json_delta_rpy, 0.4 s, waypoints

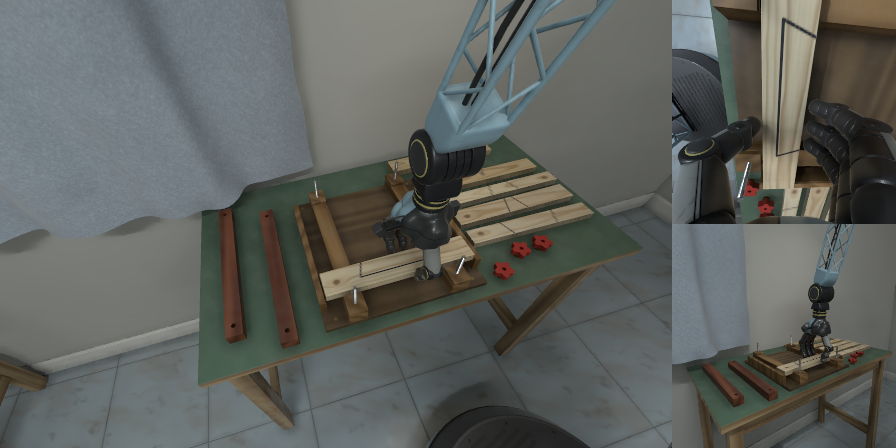R 573 8 843, 7 -1 -100, 95 -30 7, 61, tips 0 -43 175, 30 41 178, 0 41 178, -30 41 178. Base. Camera 330 337 1385, 58 -34 -74, -56 -83 -5

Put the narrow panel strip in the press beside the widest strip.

{"arm": {"position": {"x": -12.2, "y": -53.8, "z": 60.2}, "rotation": {"roll": 0.0, "pitch": 0.1, "yaw": 0.0}, "grip": 0.34, "thumb": {"thumb_x": 0.0, "thumb_y": 4.0, "thumb_z": 0.0}, "index": {"index_x": 0.0, "index_y": -5.0, "index_z": 0.0}, "middle": {"middle_x": 0.0, "middle_y": -5.0, "middle_z": 0.0}, "ring": {"ring_x": 0.0, "ring_y": -5.0, "ring_z": 0.0}}, "base": {"forward": -0.2, "left": 0.0, "turn_left": 0.0}}
